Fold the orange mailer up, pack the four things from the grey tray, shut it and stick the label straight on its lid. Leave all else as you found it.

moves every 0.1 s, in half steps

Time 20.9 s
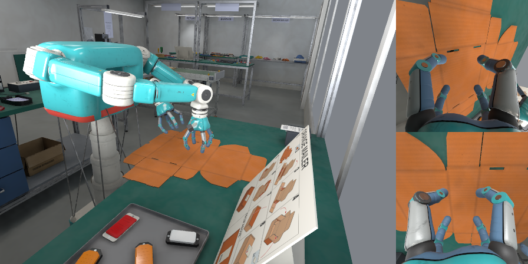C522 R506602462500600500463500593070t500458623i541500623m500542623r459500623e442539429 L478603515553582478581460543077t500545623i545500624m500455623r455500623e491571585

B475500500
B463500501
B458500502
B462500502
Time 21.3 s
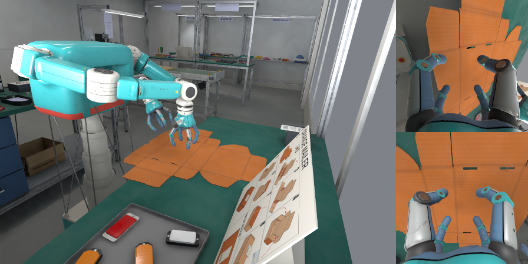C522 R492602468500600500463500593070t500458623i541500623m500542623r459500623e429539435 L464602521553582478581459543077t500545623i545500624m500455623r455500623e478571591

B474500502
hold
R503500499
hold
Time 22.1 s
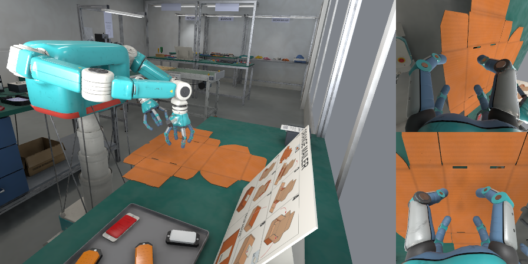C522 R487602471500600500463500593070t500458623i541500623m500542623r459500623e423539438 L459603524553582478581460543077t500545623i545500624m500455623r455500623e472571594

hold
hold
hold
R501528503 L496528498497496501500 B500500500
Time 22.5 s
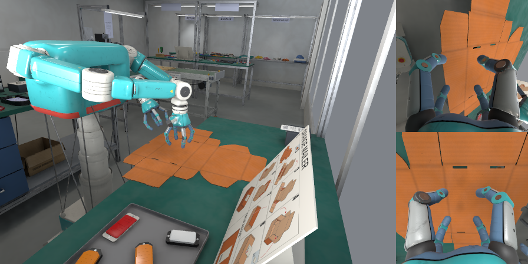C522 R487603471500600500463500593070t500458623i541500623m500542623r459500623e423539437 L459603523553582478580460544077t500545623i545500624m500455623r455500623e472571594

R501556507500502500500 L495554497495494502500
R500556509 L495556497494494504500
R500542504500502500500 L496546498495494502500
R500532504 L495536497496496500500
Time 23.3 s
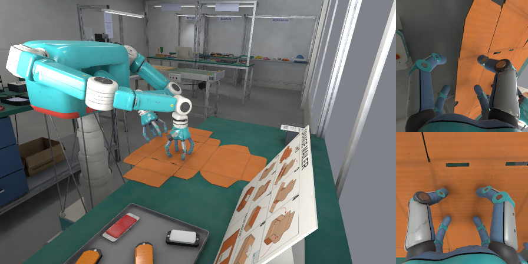C522 R488617473500600500464500593070t500458623i542500622m500542623r459500623e423548443 L458619522553582477578464550077t500545623i545500624m500455623r455500623e467578597

hold
Ri499500501m500500501
R497512501r498500501
Ri498500501
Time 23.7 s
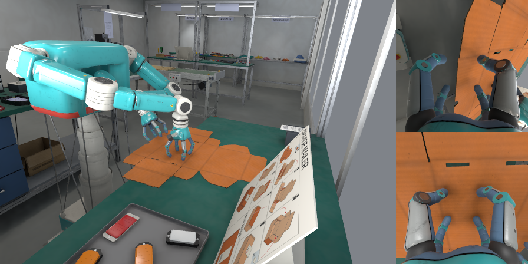C522 R488617473500600500465500594070t500458623i543500623m500542623r460500623e424548444 L458619522553582477578464550077t500545623i545500624m500455623r455500623e467578598

Rr497500501
Ri498500501
hold
L502498501
Ri497500502r496500501
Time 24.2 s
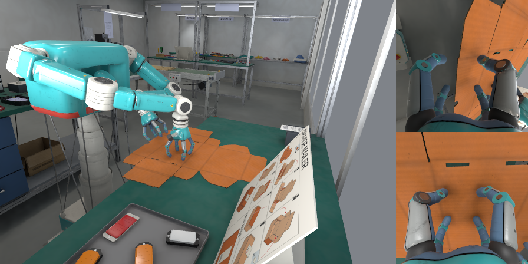C522 R488617473500600500465500594070t500458623i543500623m500542623r460500623e424548444 L458619523553582477578463550077t500545623i545500624m500455623r455500623e467578598

hold
hold
R497516501i497500501 L522492491501500503500
R499518502r496500500 L540482481502500505500
R499520502 L537466482504500511500
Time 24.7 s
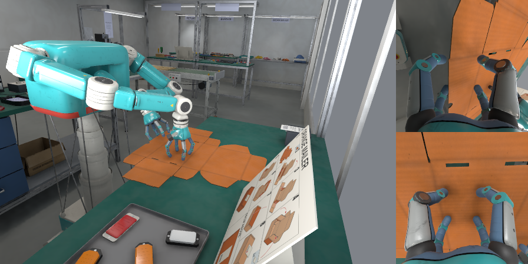C522 R488617473499600500465500594070t500458623i542500623m500542623r459500623e424548444 L462617521551583478579465550077t500545623i545500624m500454623r455500623e468576597

L528450487506500514500
L531444486507500517500m500503500
Rr496500501 L537446482507500519500m500506500
L545454480507498519500m500507500
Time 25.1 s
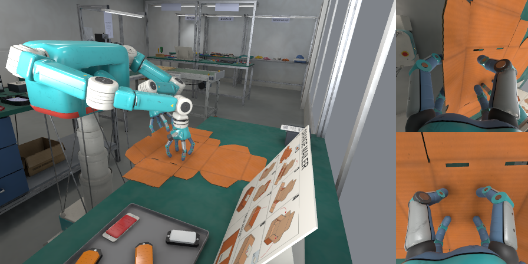C522 R488617473499600500465500594070t500458623i542500623m500542623r459500623e424548444 L468607518540590482583472547080t500545623i545500624m500451623r455500623e473569595

Ri497500501 L551464478508498520500m500507500
Rr495500501 L554476475508498520500m500508500
L559486473507498519500m500509500
L559498473507498519500
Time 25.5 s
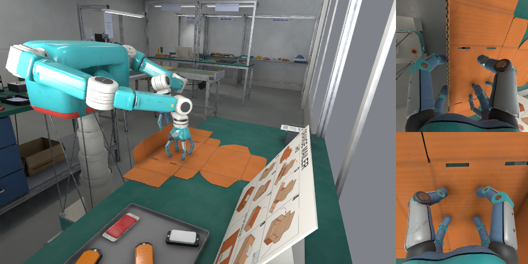C522 R488617473499600500465500594070t500458623i542500623m500542623r459500623e424548444 L478602514527596489587481546079t500545623i545500624m500452623r455500623e476562591

L556508476507500519500m500509499
L548516479505500513500m500509499
Ri496500501 L540518481503498508500
L530516488502498505500m500509499
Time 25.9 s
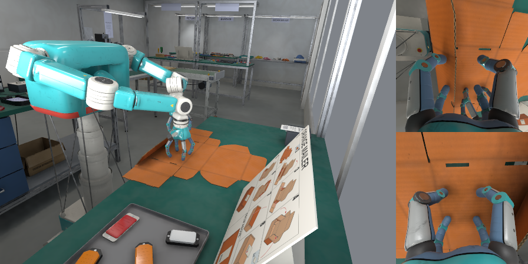C522 R488617473499600500465500594070t500458623i542500623m500542623r459500623e424548444 L487605510516598493588489545077t500545623i545500624m500454623r455500623e477561586

L521514492501498503500
L513510495
Rr494500501
Ri496500500 Lm500508500
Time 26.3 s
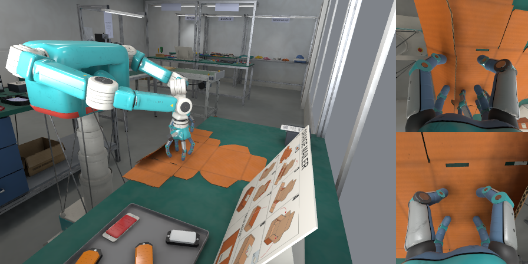C522 R488617473499600500465500594070t500458623i542500623m500542623r459500623e424548444 L489606508513599493589491545077t500545623i545500624m500455622r455500623e477561584

L507502499
L500492504
L492480512502496501500
L485466526503494504500
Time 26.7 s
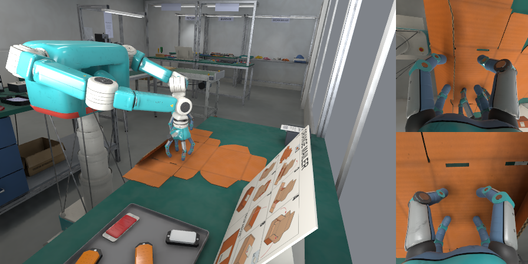C522 R488617473500600500465499594070t500458623i542500623m500542623r459500623e424548444 L488603510513599494588492546073t500545623i545500624m500458623r455500623e477560585

Rm500499501 L480458537504490506500
L478456547505480509500m500504500e512476535
L480462555504472511500m500502501e516460545
Ri495500501 L489474555502470510500m500497501e512464548
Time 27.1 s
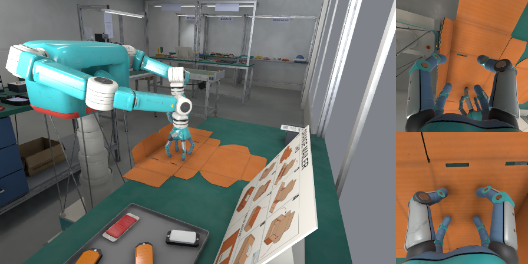C522 R488617473500600501465499594070t500458623i542500623m500542623r459500623e424548444 L483594521507600497580496560070t500545623i545500624m500461623r455500623e480554593

L497488552503468508500m500494500e504482546
L503498548503466508500
L509502546502466505500
L509502546502468505500m500498500
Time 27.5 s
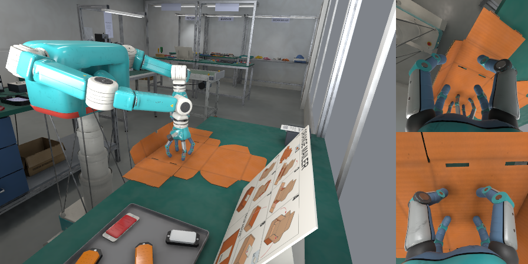C522 R488617473499600501465499594070t500458623i542500623m500542623r459500623e424548444 L484594532503600499562499578075t500545623i545500624m500456623r455500623e480552603

Ri495500501 L508506544502468505500
Rr494500501 L510524538500468504500
L513544533500472504500
Rm500499500 L516566519501480503500
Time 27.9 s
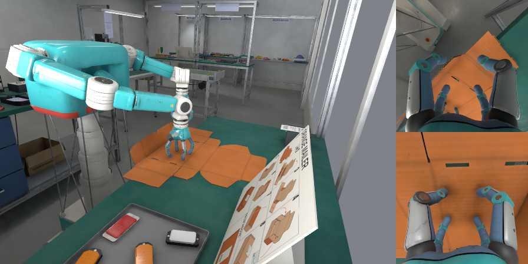C522 R488617473499600500465499594070t500458623i542500623m500542623r458500623e424548444 L486601540500600500543500590076t500545623i545500624m500456623r455500623e477555611

L518574504500488500500
L533550487
L548518474
L552502465500502500500
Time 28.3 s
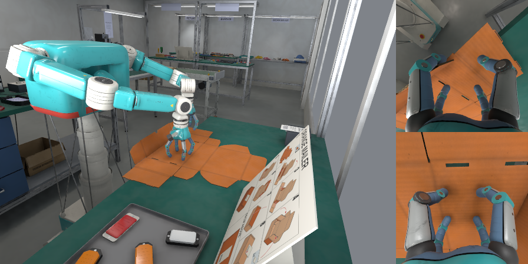C522 R488617473499600500465500594070t500458623i542500623m500542623r458500623e424548444 L494610536500600500540500591076t500545623i546500624m500456623r455500623e476560608

Rr493500501 L548500461500506500500
Ri494500501 L539500452500512500500
L528500447500520500500i498500499
L513500446498526499500
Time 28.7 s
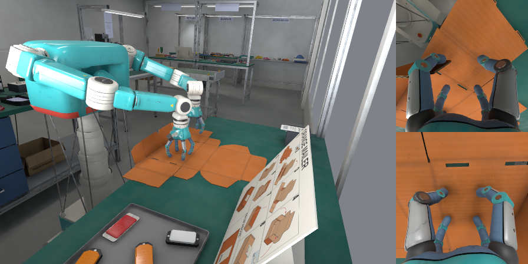C522 R488617473499600500465500594070t500458623i542500623m500542623r458500623e424548444 L501610526500600500551500586076t500545623i546500623m500456623r455500623e478558596

L499502446498532499500
L489504448500534500500i498500500
L483504452500534500500i498500500
L477504460498534499500
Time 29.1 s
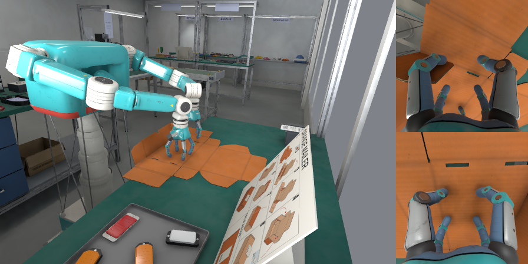C522 R488617473499600500465500594070t500458623i542500623m500542623r458500623e424548444 L498611515500600500572500570076t500545623i544500623m500456623r455500623e478557586

L472504466498534499500
L469504467500534500500
L466506470500534500500
L457508475500532500500
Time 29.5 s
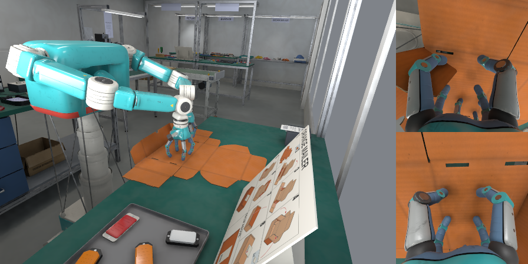C522 R488617473499600500465500594070t500458623i542500623m500542623r458500623e424548444 L492612509500600500586500551076t500545623i544500623m500456623r455500623e477557581

L453510482500528500500
L464518487500522500500i501500501
L479524492500512500500
L490522497500504500500
